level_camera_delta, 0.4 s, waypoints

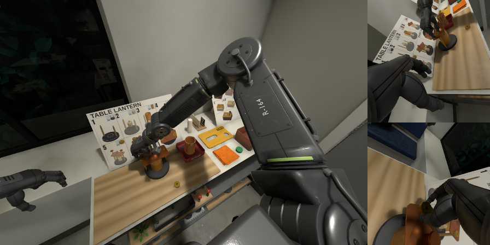R -178 455 311, 0 100 0, -100 0 -1, 12, tips 12 22 104, 13 56 105, 6 37 53, -8 34 49, -18 33 44. L -392 386 139, 1 100 0, -49 0 -87, 60, tips 13 -3 105, 20 -76 105, 5 -76 105, -9 -34 55, -18 -33 50. Base. Camera 592, 0 64 77, 100 0 0

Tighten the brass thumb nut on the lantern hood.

R501500500500559499488t502505499i501495499m500500501r500501500l500500500 L500500500500501500501t500500500i500500500m500500499r500500499l501499499 B500500500
